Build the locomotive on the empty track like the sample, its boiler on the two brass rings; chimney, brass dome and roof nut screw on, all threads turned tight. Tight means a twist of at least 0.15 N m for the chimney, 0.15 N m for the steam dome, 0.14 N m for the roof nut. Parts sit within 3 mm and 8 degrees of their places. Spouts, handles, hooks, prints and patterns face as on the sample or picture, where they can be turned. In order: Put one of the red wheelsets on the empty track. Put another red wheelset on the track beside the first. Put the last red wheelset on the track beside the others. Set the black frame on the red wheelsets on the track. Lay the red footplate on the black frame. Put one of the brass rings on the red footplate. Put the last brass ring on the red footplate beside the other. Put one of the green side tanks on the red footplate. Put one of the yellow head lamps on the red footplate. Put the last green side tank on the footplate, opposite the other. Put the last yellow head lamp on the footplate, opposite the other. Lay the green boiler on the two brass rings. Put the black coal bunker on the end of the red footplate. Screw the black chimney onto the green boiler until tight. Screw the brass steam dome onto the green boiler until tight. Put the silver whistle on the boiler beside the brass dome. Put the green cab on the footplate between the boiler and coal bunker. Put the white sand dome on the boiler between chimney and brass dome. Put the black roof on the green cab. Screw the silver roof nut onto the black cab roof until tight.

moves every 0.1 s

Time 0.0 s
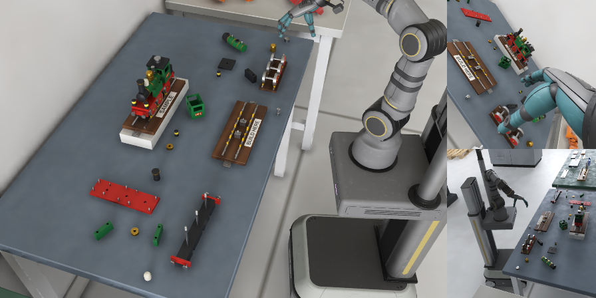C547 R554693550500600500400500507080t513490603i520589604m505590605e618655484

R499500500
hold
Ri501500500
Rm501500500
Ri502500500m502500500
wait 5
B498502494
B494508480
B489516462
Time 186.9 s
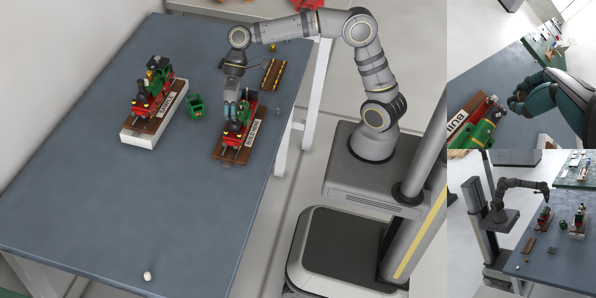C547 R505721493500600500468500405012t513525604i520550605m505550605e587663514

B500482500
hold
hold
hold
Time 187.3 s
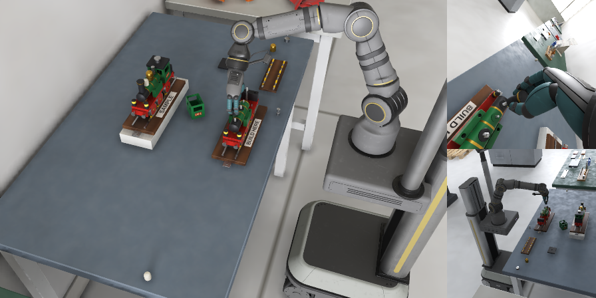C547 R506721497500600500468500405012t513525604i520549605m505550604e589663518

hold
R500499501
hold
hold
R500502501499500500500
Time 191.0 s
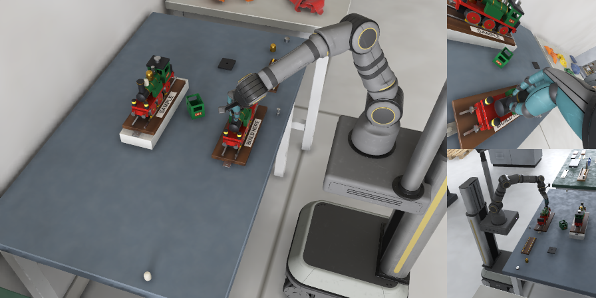C547 R506727497499600503485497599012t513525604i520549605m505550604e582664504

R502501502501572499500
R502500501501562499500
R502501501501545499500e472528483
R502501501501531499500e486517478
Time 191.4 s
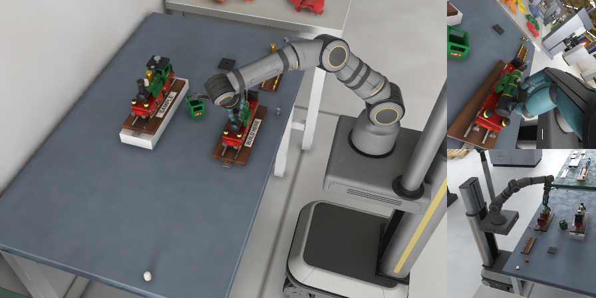C547 R506727497502600503553497585012t513525604i520549605m505550604e567676500

R502501501501522499500e494510471
R501501501500518500500e497508465
R500500501500513500500e499507469
R499499501
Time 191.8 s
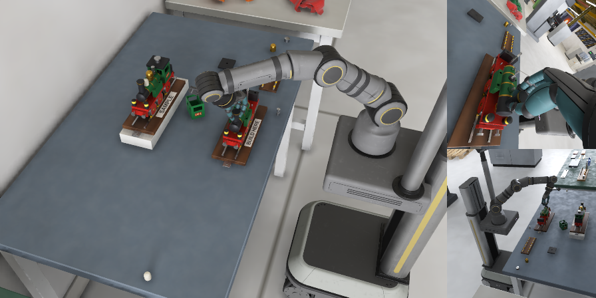C547 R507727497504600503571495571011t513525604i520548605m505550604e565679491

R499499501500503501500t503513496m500495498
hold
hold
Rt501509498i499496499m500496499
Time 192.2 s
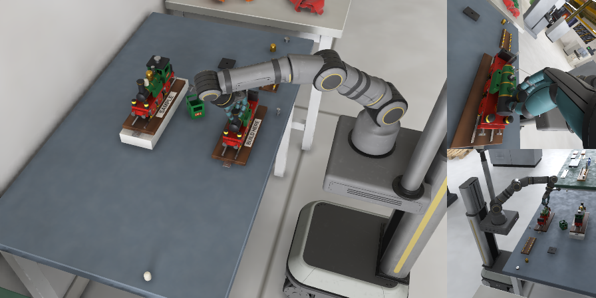C547 R506727497503600503573496569011t514525604i520549605m505550604e565680488

Rt501505499i499498499m500497499
R501499501499498500500t500501500i500499500m500499500
R501499501499494500500t500499500i500501500m500501500
R501498500499482500500i500501500m500502500
R500498500499468500500t500499500i500502500m500502500
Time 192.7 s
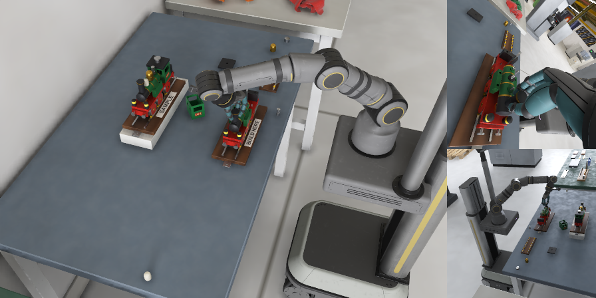C547 R506727497503600502568496573015t514523605i520550605m506551605e566678488

R500498500499452501500t500498500i500503500m500503500
R500497501500440501500t500495500i500509500m500507500
R501497501500432501500t499496500
R501497500500429500500t499498500m500505500
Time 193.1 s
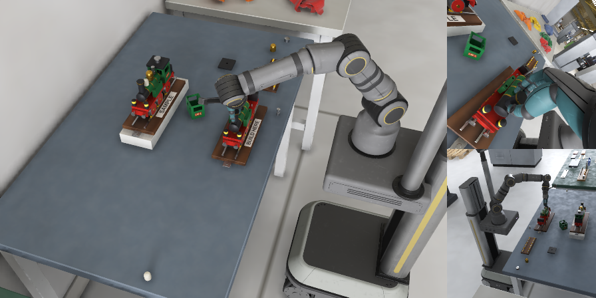C547 R506726497501600502517498599025t513519605i520558605m506557605e579667489

R501498500500428500500i500502500
R501498500500428500500
R501498500500428500500
R501498500500430500500
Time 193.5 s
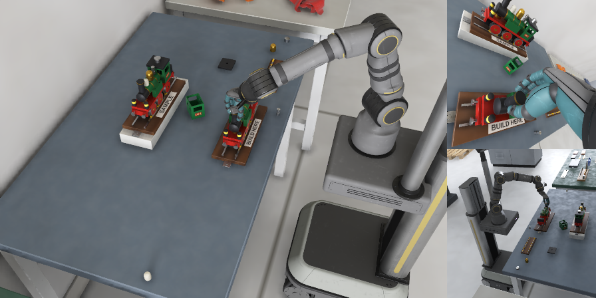C547 R506726497499600502442498581028t513519605i520560606m506559605e597657495

R501498500500435500500
R500498500499440500500
R499497501499445501500
R498497502500448501500
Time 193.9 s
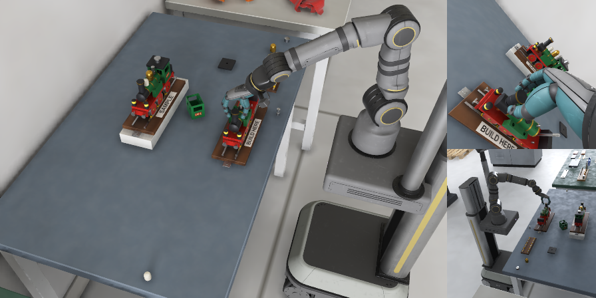C547 R507725496500600500403500526028t513519605i520560606m506559605e607655500

R498497503500451501500
R498497503500450501500
R498497501500446501500
R498497500499441501500
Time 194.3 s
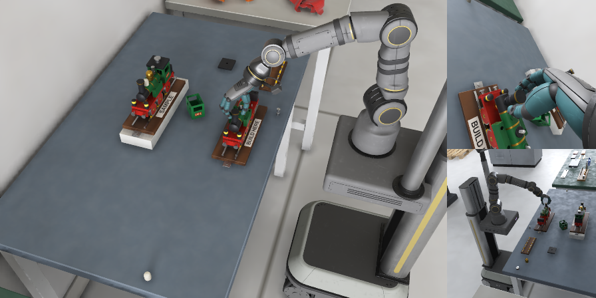C547 R507725497501600500404501473028t513519605i520560606m506559605e605655501

R498497499499436502500
R498497499499431501500
R498497500499429501500
R499497500499428501500
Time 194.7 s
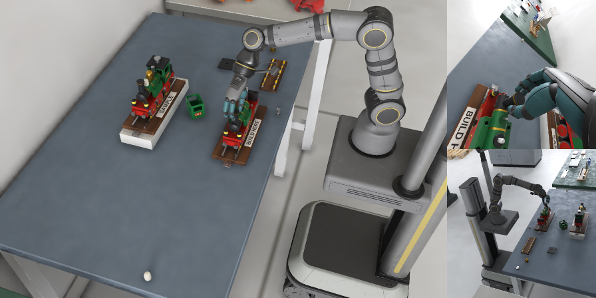C547 R506724497500600501446500416028t513519605i520560606m506559605e592659503

R500498500499428500500
R501498501499428500500
R501498501500428499500
R501498501500432499500
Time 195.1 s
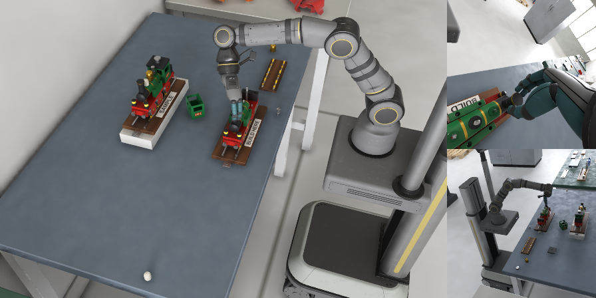C547 R506723496499600500512500401028t513519605i520560606m506559605e574670507

R501498501500448499500
R501498501500465499500
R501499501500478500500
R501501500500484499500e490515505
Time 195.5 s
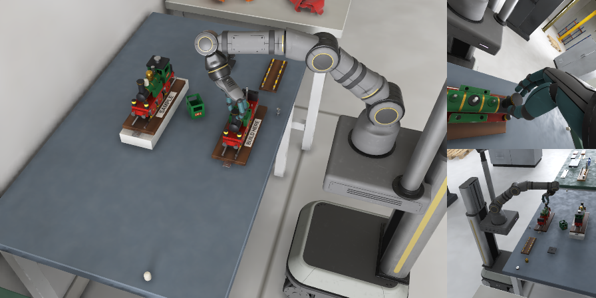C547 R506723497500600500563500422028t513519605i520560606m506559605e564680507

R500500500500487500500e493514516
R500499501500491500500e495513523
R500497502500495501500
R500497502
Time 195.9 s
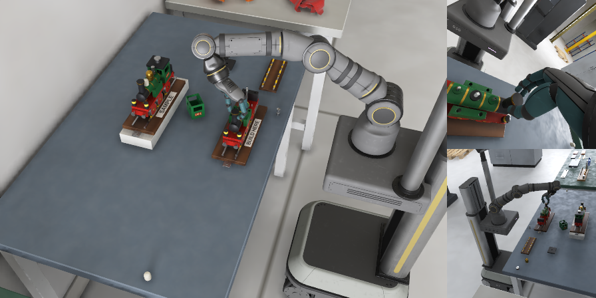C547 R506724496501600500573500432028t513519605i520560606m506559605e562684512

hold
hold
hold
Rt500501500i500499500
R500499500499501500500t500506500i500494500m500496500
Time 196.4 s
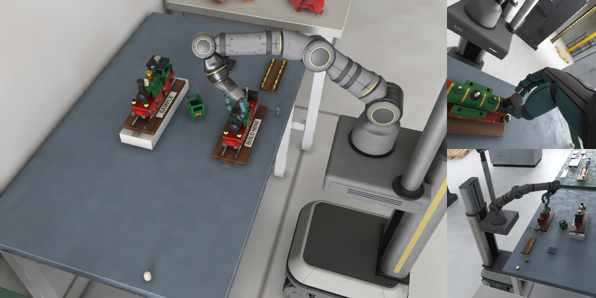C547 R506723497500600500574500433027t513519605i520559606m506559605e562684512

R500499500499503500500
R500500501500504500500t500505500i500494500m500496500
R501500501500504500500t500499500i500494500m500496501
R501500501500504500500i500499499m500496500
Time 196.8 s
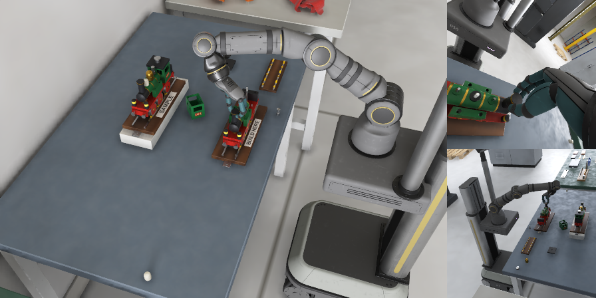C547 R506723497500600500572500430020t513522605i520554606m506555605e563683513

R500500501500505500500t500502499i500498499m500499500
R500499501500505500500t501509498i499496499m500499499
R500499501500507500500t501514497i499493499m499497498
R500499501500516500500t501512497m499496498
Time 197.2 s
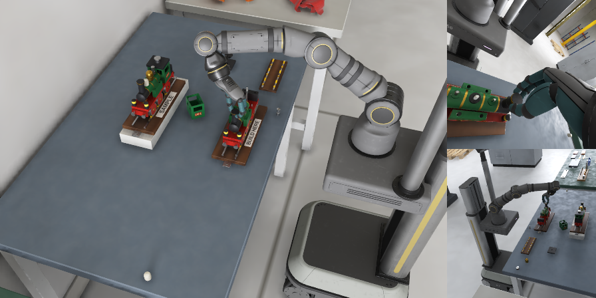C547 R506723497500600500567500425017t512523604i521553606m505554605e564682514

R500500500500528500500e520481513
R500499500500544500500
R500499500500557500500t502510498i498493498
R500499500499565500500
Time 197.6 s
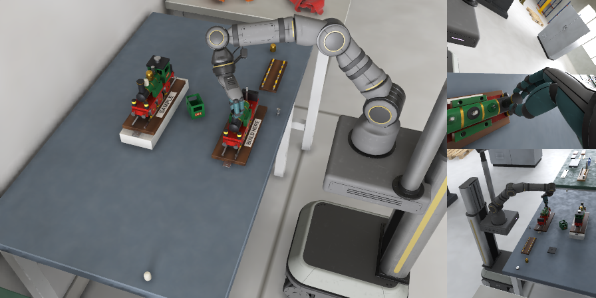C547 R506723497500600500534500406017t512523604i521553606m505554605e572674518

R500499500499569500500
R500500501500571500500t503512497
R500500501500571500500t503513497
R500500501500571500500t503514496
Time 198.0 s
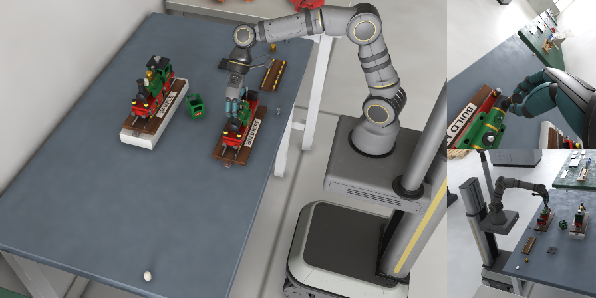C547 R506723496501600500451501413017t512523605i520552606m505553605e590661513

R500500501500570501500t503515496i499493498m500496499
R500500501500567501500t503516495i499492497
R500500501500563501500t503515496m500495498
R500500501500559501500
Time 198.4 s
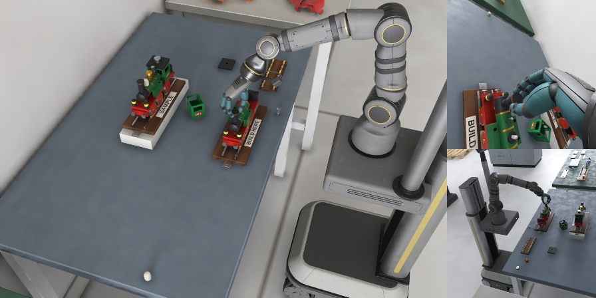C547 R506723497501600500408501461016t512524604i521553606m505554605e604656503

R500500500500556500500
R500500500500555500500
R499500500500556500500
R498499501501559501500
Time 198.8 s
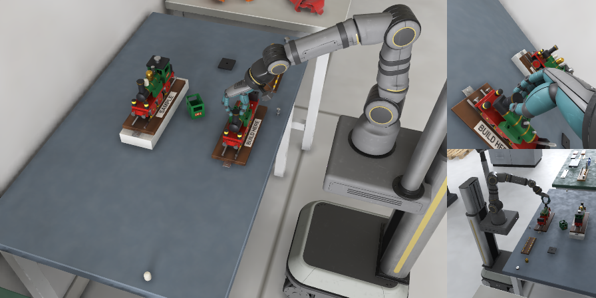C547 R507723496502600498402502521016t512524604i521553606m505554605e607655499

R498499501502563501500
R497499502502566501500
R497499502502569501500
R498499502502570501500
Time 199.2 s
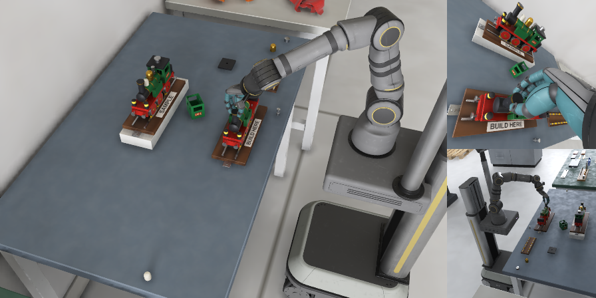C547 R506723497500600497446502584016t512524604i521553606m505554605e597657501

R499499501502571500500
R500499501502571499500
R500500501502571499500
R501500501501571499500t504514496i497491497
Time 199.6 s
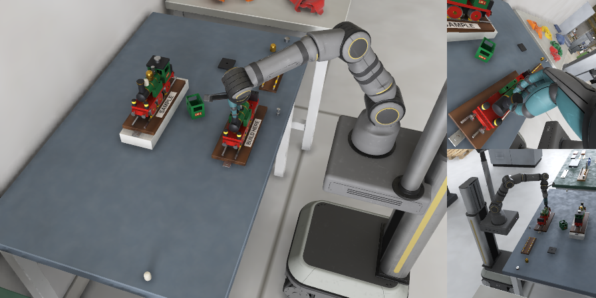C547 R506723497499600498521502598016t512524604i521553606m505554605e579666499

R501500501501558499500
R501500501501540499500
R501500501501525499500
R501500501501516499500e491511491
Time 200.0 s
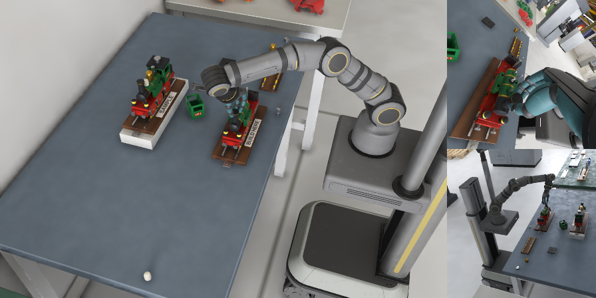C547 R506723497500600500562501578017t513524605i520553606m505553605e568675497

R501500501500513499500e495508484
R501502501500512499500e497507475
R501501501500512499500e499509467
R500499501500509501500e500508468
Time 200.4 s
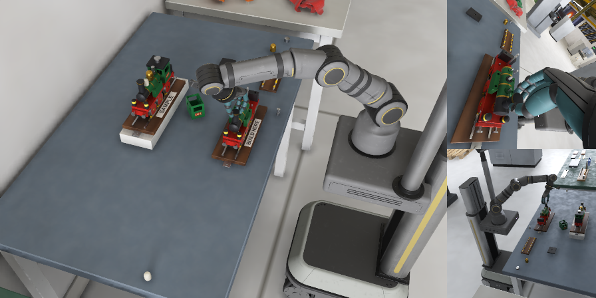C547 R506723497501600500572499569016t513523605i520552605m505553604e566678491

hold
hold
hold
hold
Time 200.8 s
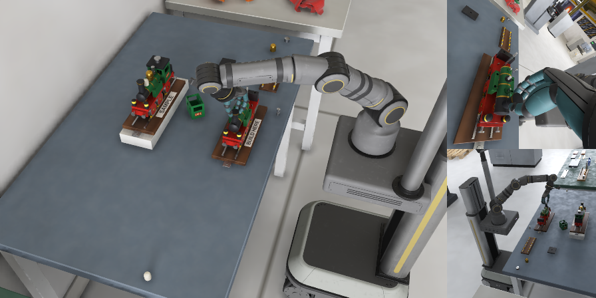C547 R506723497500600500574500567017t513523605i520553605m505553604e566680485

Rt501515496m501496499
Rt501510497i499494498m500497499
R501499500500499500500t500503500i500498500m500499500
R501499500500495500500t500499500i500501500m499500500
R500499500500483500500t500499500i500501500m500501500
R500499501500469500500t500498500i499502500m500502500
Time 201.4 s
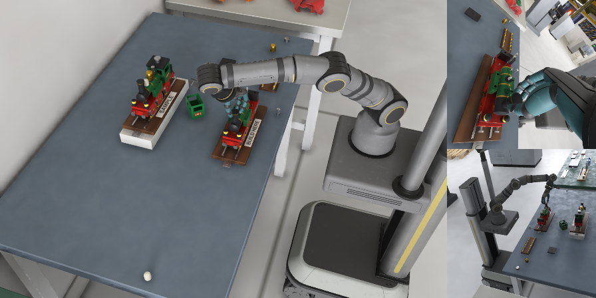C547 R506723497500600500570500571020t514522605i520555606m504554605e567678485

R500499501500453500500t500498500i499502500m500503500
R500499501500441500500t500496500i500504500m500505500
R500499501500433500500m500503500
R501499500500430500500t500499500
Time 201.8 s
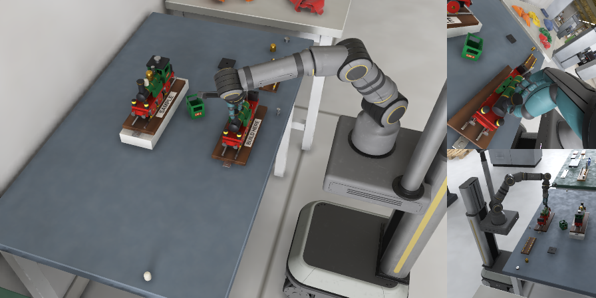C547 R506723497500600499521501598027t513519605i520558606m505558605e580667485

R501499500500428500500
R501500500500428501500m501501500
R500500500500428501500
R500500500500429501500
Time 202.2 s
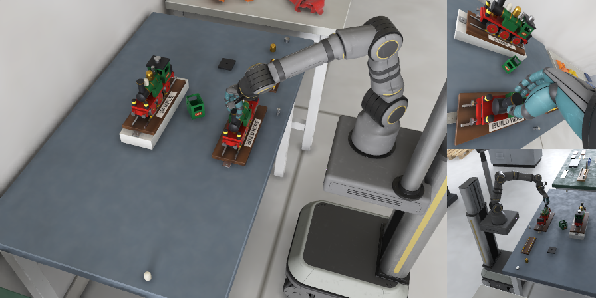C547 R506723497500600499446501584028t513519605i520559606m505559605e597658493

R500500500500432501500
R501499500500435501500t499500499
R500499501500440501500
R499498502500444501500
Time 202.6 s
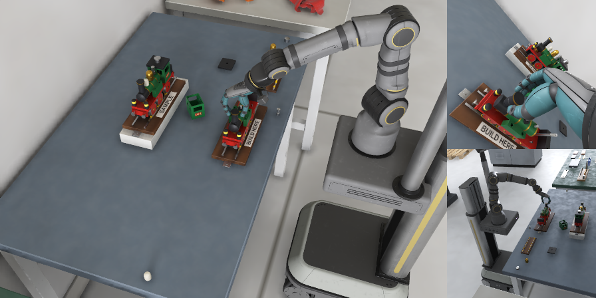C547 R507724496502600499404502527028t513519604i520559606m506560605e607655500

R498498502500447502500
R498498502500446502500
R498498501500443502500
R498498500499439502500
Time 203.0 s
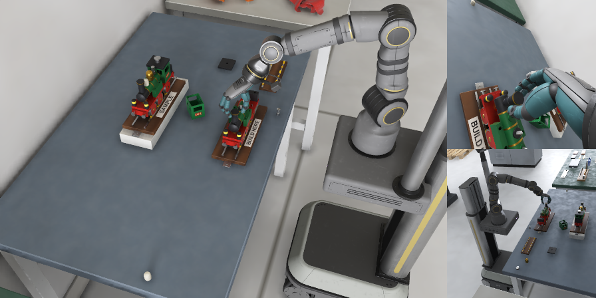C547 R507723497502600500403502477028t513519604i520559606m506560605e605656501

R498498500499434502500
R498498500499430502500
R499499500499428502500
R499500500498427501500e439529504
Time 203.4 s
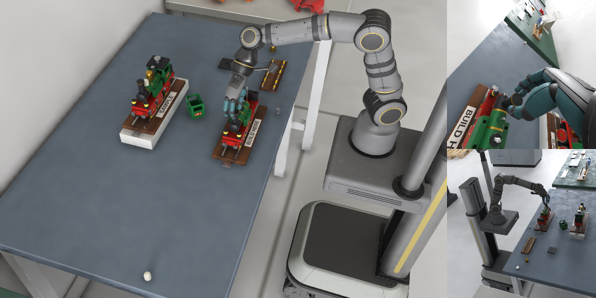C547 R506723497500600501450501413028t513519604i520559606m506560605e590660501

R500500500498427500500
R501500501499428500500
R502500501499428500500
R502500501499439500500
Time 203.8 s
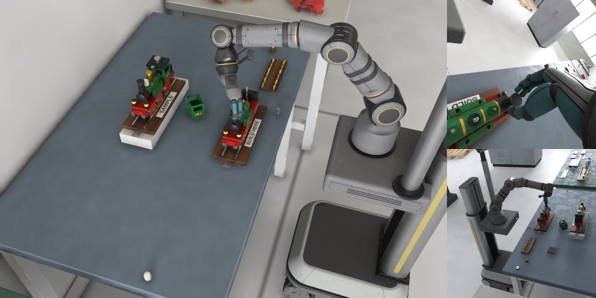C547 R506723496499600500527501404028t513519604i520559606m506560605e572671503

R501500501499457499500
R501499501500475499500
R501499501500485500500
R500499501500490500500
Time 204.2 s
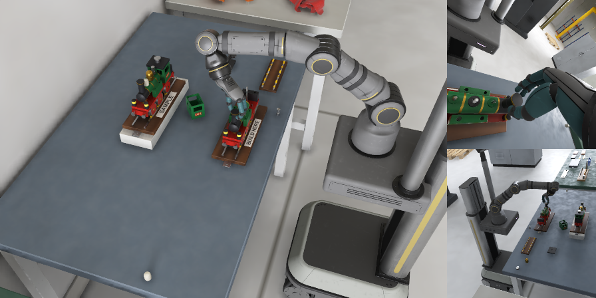C547 R506723497500600500560500420028t513519604i520559606m506560605e564679503

R500500500500491500500e495508504
R500501500500491499500e496508510
R501502500500491499500e496508518
R502504499500490498500e496511526
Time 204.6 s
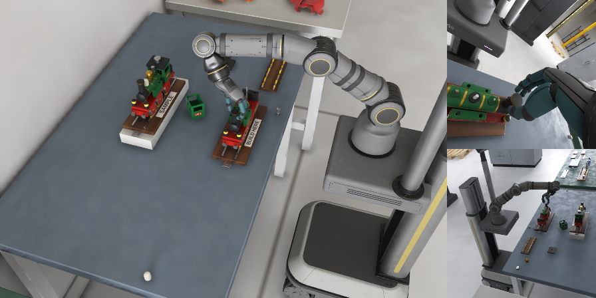C547 R506723496501600500570499428028t513519604i520559606m506560605e563681506

R501501500500491500500e497513532
R500496502500494502500e498511528
hold
hold
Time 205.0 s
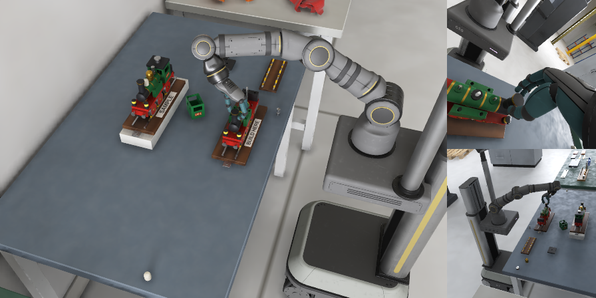C547 R506724497500600500575500434028t513519604i520559606m506560605e562685514

hold
R500499500
hold
Rt500503500i500493499m500496500
R500499500500502500500t500504500
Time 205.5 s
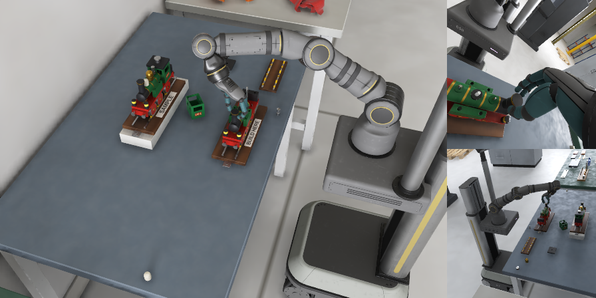C547 R506723497500600500575500434026t513519604i520558606m506559605e562685515

R500499500500503500500i500493499m500496500
R500499501500504500500t500499500i500495500m500495500
R500499501500504500500i500501500
R500499501500505500500m500495500
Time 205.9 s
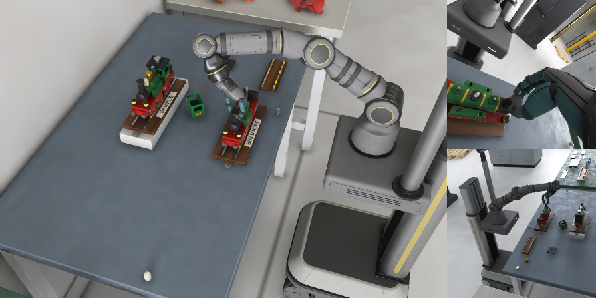C547 R506723497500600500573500431021t512520604i520553606m506554605e562685515

R500500501500505500500t500503500i499498500m500499500
R500500501500505500500t501508499i499494499m500497499
R500500501499509500500t501508499
R500500501499519500500t501508499m499496498
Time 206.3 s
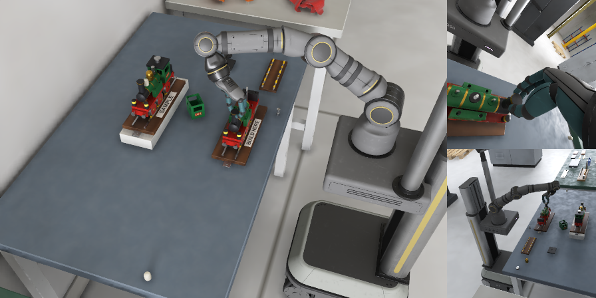C547 R506723497500600500568500427018t513521604i520552606m506553606e564683516

R500500501500533500500t501508498i499495498
R500499501500549500500
R500499501500560500500
R500499501499567500500t501509498i499494498m500496498
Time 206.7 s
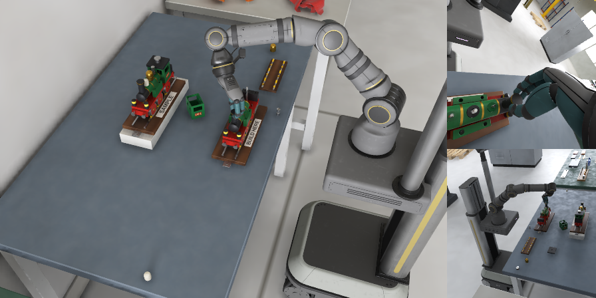C547 R506723496500600500530500405018t512522604i520552605m505553605e573674520

R500499501499570500500t501510498i499493498m500495498
R500499501499571500500t502512497
R500499501500571500500
R500499502500571500500t503513497i498492498m500493498
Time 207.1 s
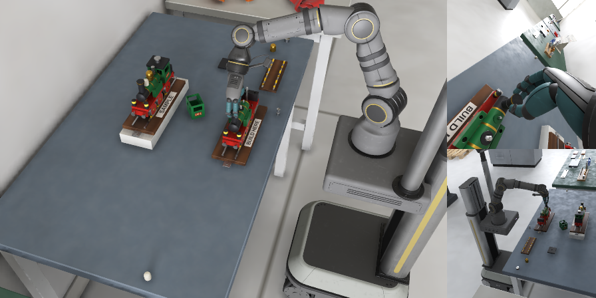C547 R506723496500600500456500410017t511522604i520551605m505552605e591661514

R500499502500570500500
R500500502500567500500
R500500502500564500500
R500500501500560501500
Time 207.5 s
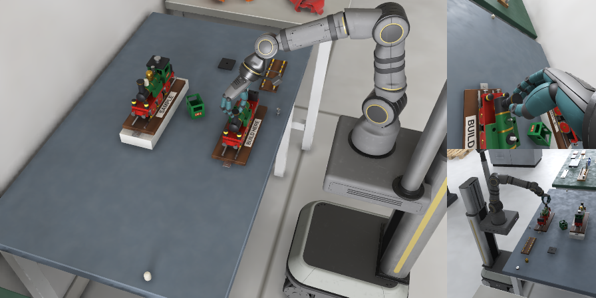C547 R506723497502600500406502465017t512523604i520552606m505553605e604656503

R500500501500557501500
R500500500500555501500
R500500500500556500500
R499500501501558500500
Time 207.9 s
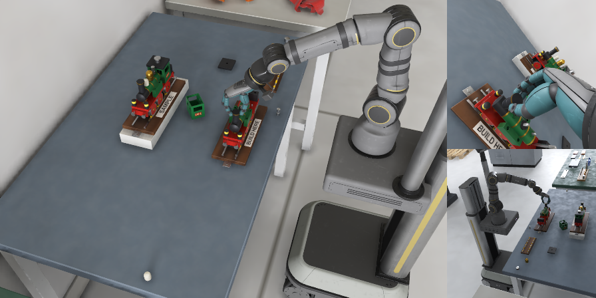C547 R506723497502600499402502518017t513523604i520552606m505552605e607655499

R498499501502562501500
R498499501502566501500
R498499501503569501500
R498499501502571500500
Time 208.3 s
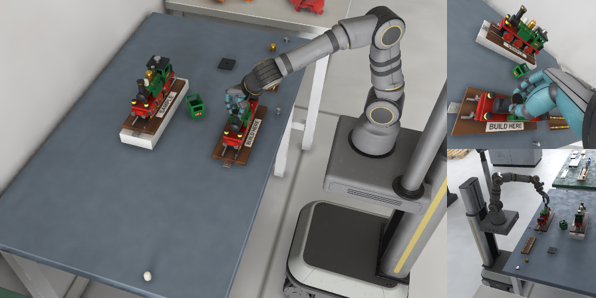C547 R506723497501600497435503576017t512523604i520552606m505552605e596658502

R499499501502571500500
R500499500502571499500
R500499500502571499500e440540492
R500500499502568498500
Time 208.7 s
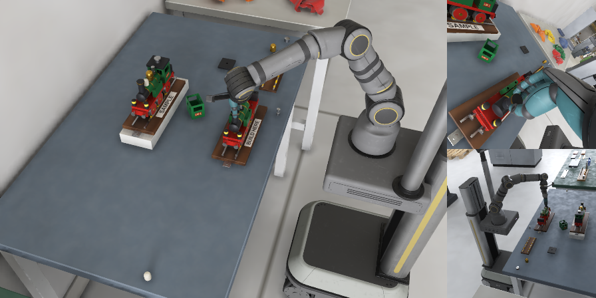C547 R506723497499600498506502600017t512522604i520552606m505552606e577667501

R501500499501554498500
R501500499501537498500e474525490
R501500499501524498500e487515484
R501500500500518499500t501510497m500495497e493509477
